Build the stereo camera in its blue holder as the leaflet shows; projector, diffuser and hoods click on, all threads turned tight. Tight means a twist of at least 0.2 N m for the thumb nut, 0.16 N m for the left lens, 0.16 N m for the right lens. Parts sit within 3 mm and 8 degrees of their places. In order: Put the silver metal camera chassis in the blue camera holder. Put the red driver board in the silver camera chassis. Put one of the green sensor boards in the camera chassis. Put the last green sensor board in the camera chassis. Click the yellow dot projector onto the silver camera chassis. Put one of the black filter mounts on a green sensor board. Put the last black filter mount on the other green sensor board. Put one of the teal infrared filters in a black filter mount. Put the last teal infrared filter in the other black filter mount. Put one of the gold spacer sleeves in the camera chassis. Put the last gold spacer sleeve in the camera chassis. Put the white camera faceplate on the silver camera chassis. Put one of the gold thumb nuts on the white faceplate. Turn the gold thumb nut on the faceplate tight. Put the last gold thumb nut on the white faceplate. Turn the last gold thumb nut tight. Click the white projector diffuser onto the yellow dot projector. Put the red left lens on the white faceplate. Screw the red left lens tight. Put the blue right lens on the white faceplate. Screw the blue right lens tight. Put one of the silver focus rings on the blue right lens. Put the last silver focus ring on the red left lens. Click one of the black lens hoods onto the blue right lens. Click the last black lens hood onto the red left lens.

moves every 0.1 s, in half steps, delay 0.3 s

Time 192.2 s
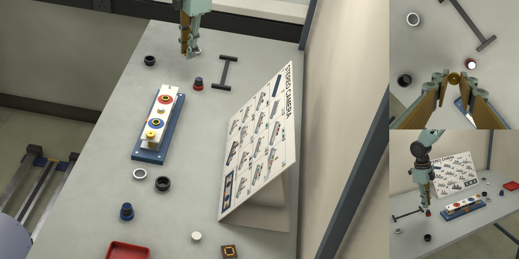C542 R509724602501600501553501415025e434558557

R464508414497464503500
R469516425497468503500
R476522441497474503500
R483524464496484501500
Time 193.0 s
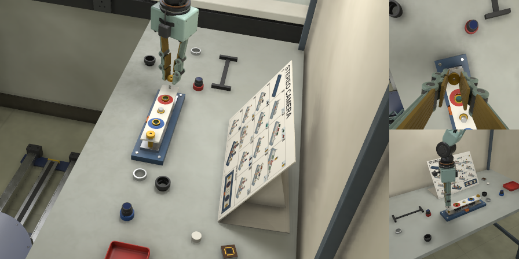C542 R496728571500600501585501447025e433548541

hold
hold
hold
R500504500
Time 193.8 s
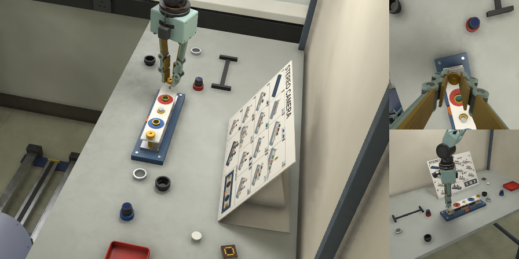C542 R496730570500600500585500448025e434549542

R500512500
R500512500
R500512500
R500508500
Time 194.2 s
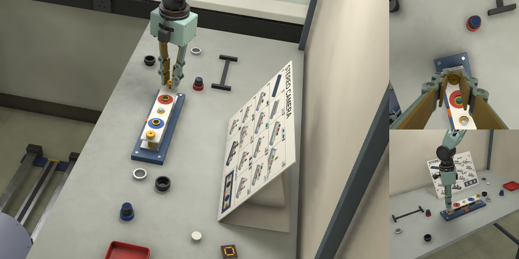C542 R496733570500600500585500448025e435551543

hold
hold
R501502501500534500500
R501502499500568500500
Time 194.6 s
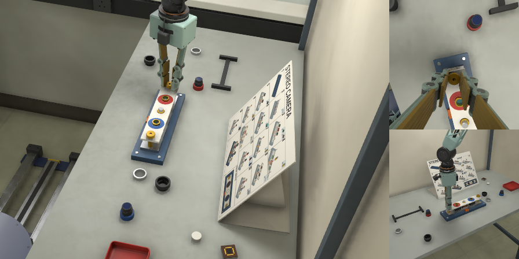C542 R495735570500600500585500448025e436552543

R501502499500586500500
R501502499500586500500
R500502500500586500500
R500502500500586500500
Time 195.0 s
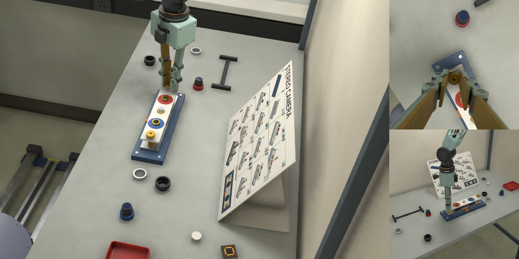C542 R495735570500600500566500424025e436552543

R500502500500586500500
R501502499500586500500
R500502500500586500500
R500502500500586500500
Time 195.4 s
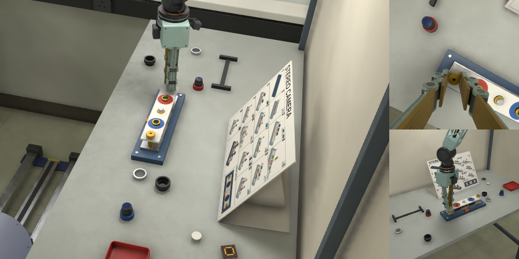C542 R495735570500600500517500401025e436552543

R500502500500586500500
R500502500500586500500
R500502500500586500500
R500502500500586500500
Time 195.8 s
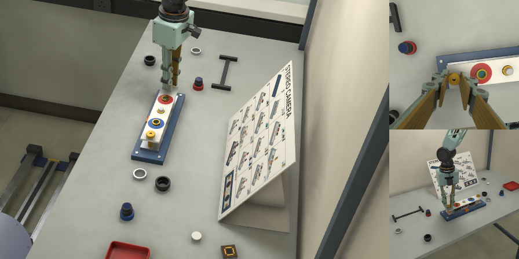C542 R495735570500600500456500410025e436552543

R500502500500586500500
R500502500500586500500
R500502500500586500500
R500502500500586500500
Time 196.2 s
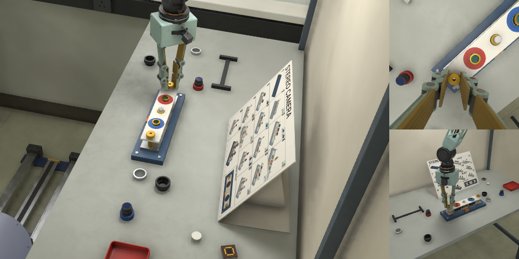C542 R495735570500600500409500459025e436552543

R499502501500586500500
R499502501500586500500
R499502501500586500500
R501502501500586500500
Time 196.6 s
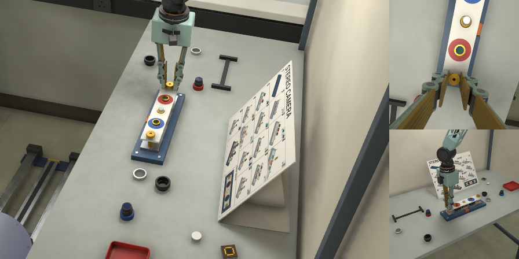C542 R495735570499600500402499520025e436552543

R501502501500568500511
R501502501500534500500
hold
hold
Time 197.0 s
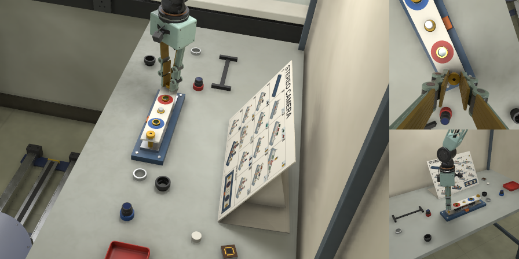C542 R495735570500600500432500573025e436552543

hold
hold
hold
hold
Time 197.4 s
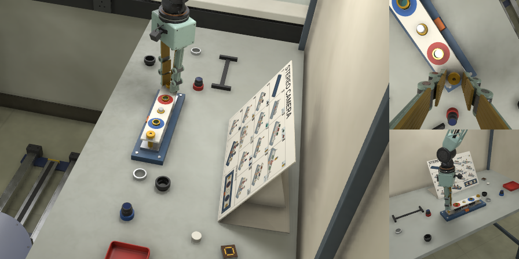C542 R495735570500600500438500579036e436552543

R500500500500466500500
R500500500500432500500
R500500500500416500500
R500500500500416500500
R500500500500414500500
R500498500500416500500
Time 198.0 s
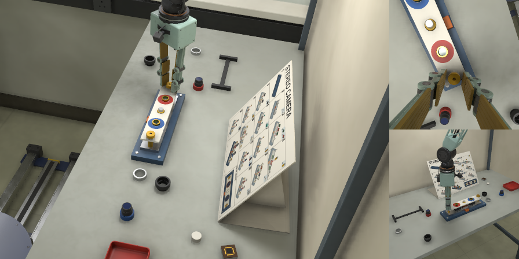C542 R495735570500600500421500562036e436552543

R500498500500416500500
R500500500500416500500
R500502500500416500500
R500500500500416500500
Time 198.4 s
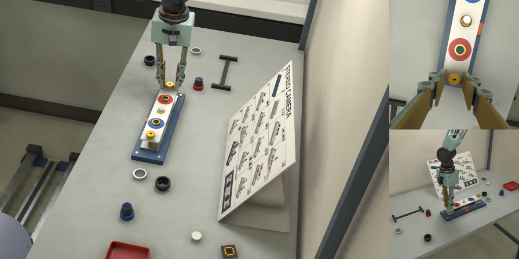C542 R495735570500600500401500512036e436552543

R500498500500416500500
R500500500500416500500
R500502500500416500500
R500500500500416500500
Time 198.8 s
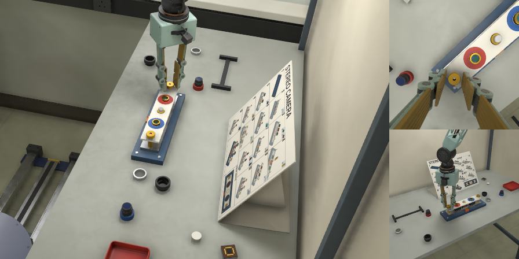C542 R495735570500600500416500446036e436552543

R500500500500416500500
R500500500500416500500
R500500500500418500500
R500500500500416500500
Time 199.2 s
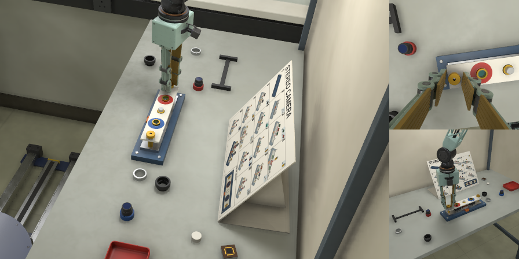C542 R495735570500600500462500408036e436552543

R500500500500416500500
R500500500500416500500
R500500500500416500500
R500500500500416500500
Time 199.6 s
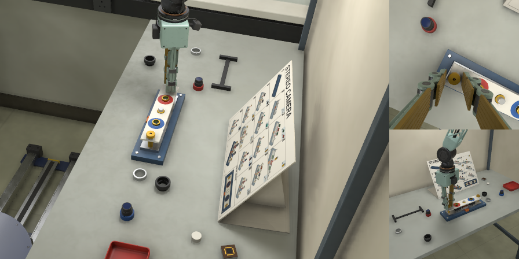C542 R495735570500600500514500401036e436552543

R500500500500416500500
R500500500500416500500
R500500500500418500500
R500500500500418500500
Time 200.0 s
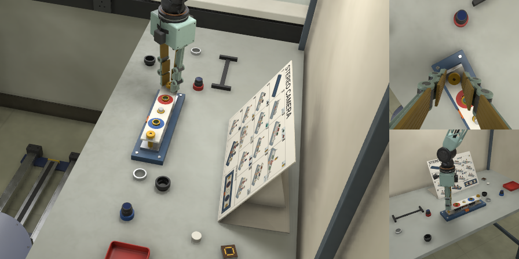C542 R495735570500600500569500427036e436552543

R500500500500416500500
R500500500500416500500
R500500500500416500500
R500500500500416500500
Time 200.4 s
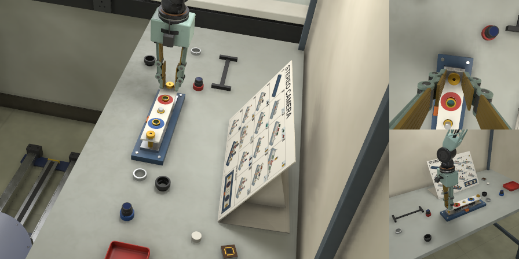C542 R495735570500600500599500487036e436552543

R500500500500416500500
R500500500500416500500
R500500500500416500500
R500500500500416500500
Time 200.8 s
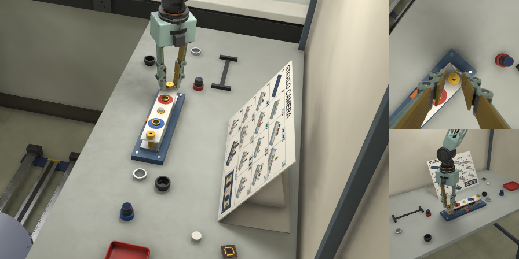C542 R495735570500600500588500547036e436552543

R500500500500416500500
R500498500500416500500
R500500500500416500500
R500502500500428500464
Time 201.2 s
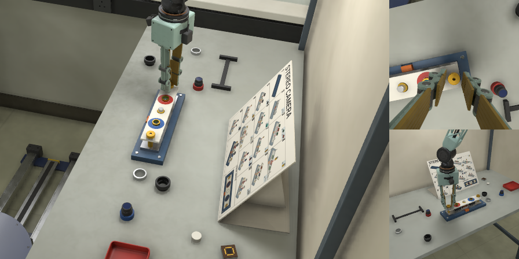C542 R495735570500600500552500586036e436552543

R500500500500458500500
R500498500500486500500
hold
hold
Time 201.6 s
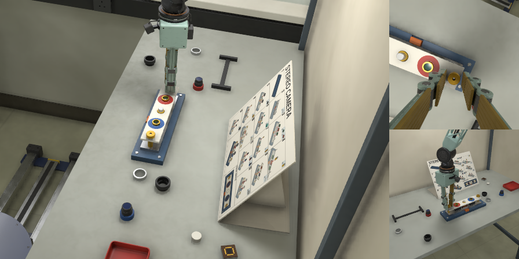C542 R495735570500600500488500599035e436552543

hold
hold
hold
hold
R501498501
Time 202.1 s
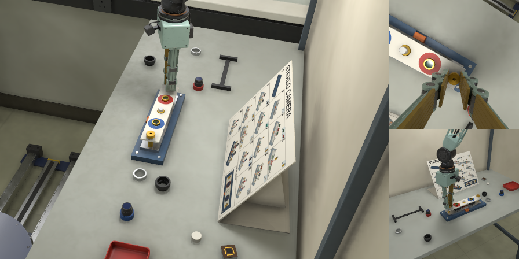C542 R495735570500600500482500598025e436552543

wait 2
R501498501500534500500
R500498500500568500500
R500498500501584499500
R500498500501584499500
R500498500500584500500
R501498501499584501500
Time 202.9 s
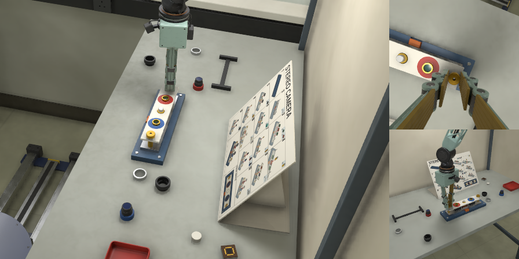C542 R495735570499600500505501600025e436552543

R501498501500584500500
R500498500500584500500
R500498500500584500500
R500498500500584500500
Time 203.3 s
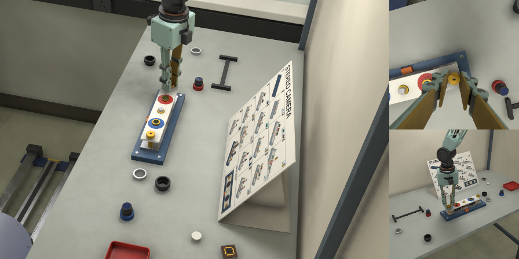C542 R495735570500600500555500583025e436552543

R500498500500584500500
R500498500500584500500
R500498500500584500500
R500498500500584500500
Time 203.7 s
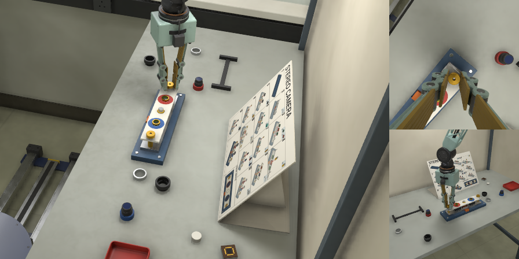C542 R495735570500600500596500529025e436552543

R500498500500584500500
R500498500500582500500
R500498500500584500500
R500498500500584500500
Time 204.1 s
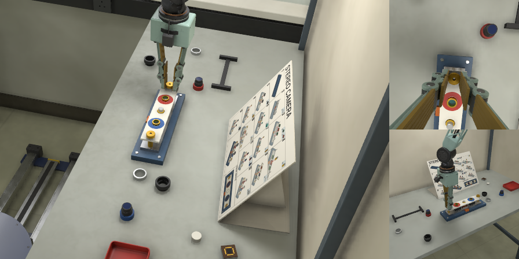C542 R495735570500600500595500468025e436552543

R500498500500584500500
R501498501500584500500
R501498501500584500500
R501496501500584500500
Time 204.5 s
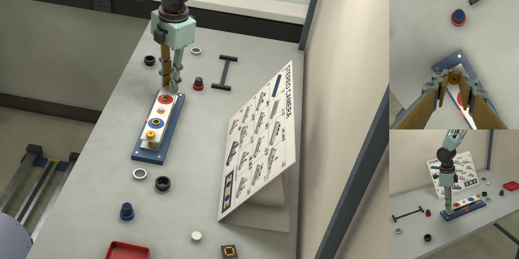C542 R495735570500600500559500420025e436552543

R500496500500582500500
R500496500500584500500
R501496501500584500500
R501496501500584500500
